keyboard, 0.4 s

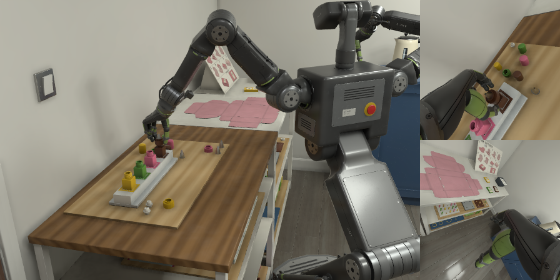R 613 394 1926, 0 100 0, -34 0 94, 96, tips 15 -12 123, 21 106 124, 4 106 125, -13 107 122, -28 104 102. L -208 593 1534, 0 100 1, 76 0 -65, 44, tips 15 -17 124, 24 -76 126, 6 -76 125, -10 -40 64, -22 -39 57. Base. Camera 707, -1 36 93, 100 3 0

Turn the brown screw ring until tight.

L> a1 x8 thumb 0 -6 0 index 0 7 0 middle 0 6 0 ring 0 1 1 little 1 0 1
